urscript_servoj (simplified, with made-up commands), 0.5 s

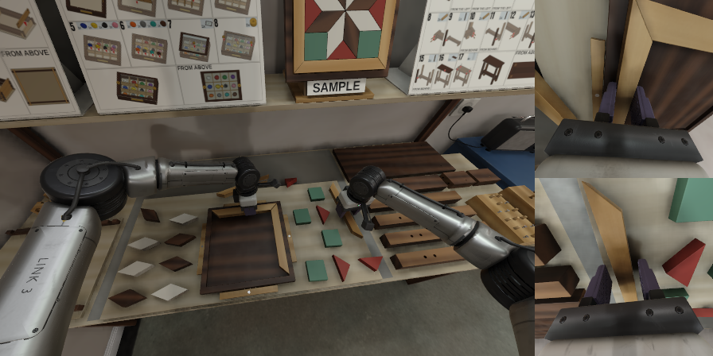R joints 75 42 -86 87 79 -83 -151, 578 -254 36, 0 0 -100, -28 96 0, 43. L joints 95 22 -117 85 106 -67 -20, 550 97 48, -13 -4 -99, -97 -21 13, 25. Torso joints 354. Base. Head 5 51. Camera 236 7 618, 63 6 -78, 9 -100 0
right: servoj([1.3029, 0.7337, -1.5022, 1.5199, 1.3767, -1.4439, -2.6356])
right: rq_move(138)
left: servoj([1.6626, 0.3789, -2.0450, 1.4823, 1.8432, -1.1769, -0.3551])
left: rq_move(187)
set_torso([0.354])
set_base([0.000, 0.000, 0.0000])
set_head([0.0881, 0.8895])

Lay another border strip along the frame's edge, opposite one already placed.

right: servoj([1.3049, 0.7322, -1.5049, 1.5212, 1.3720, -1.4485, -2.6317])
right: rq_move(210)
left: servoj([1.6621, 0.3787, -2.0444, 1.4808, 1.8436, -1.1781, -0.3568])
left: rq_move(147)
set_base([0.000, 0.000, -0.0002])
